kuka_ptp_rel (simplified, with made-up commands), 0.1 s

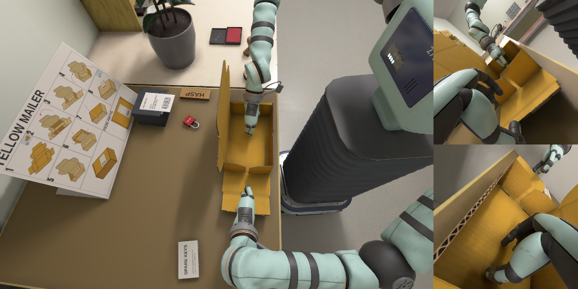R joints 82 42 -97 102 81 -31 21, 428 -5 15, 0 0 -100, 31 95 0, 25, tips 12 11 105, 13 60 105, 5 36 61. L joints 36 42 -11 71 141 -117 -43, 475 261 58, -3 -33 -94, 10 94 -33, 30, tips 12 -10 91, 13 -68 91, 5 -37 62. Torso joints 316. Base. Camera 520 371 680, 5 -44 -90, -100 4 -7

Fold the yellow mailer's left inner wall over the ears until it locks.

R: PTP_REL {A1 0.02, A2 -0.07, A3 0.00, A4 -0.06, A5 0.03, A6 -0.03, A7 0.02}
R: GRIP(24.5)
L: PTP_REL {A1 0.45, A2 0.64, A3 -0.52, A4 0.49, A5 -0.55, A6 -0.11, A7 0.80}
L: GRIP(27.6)
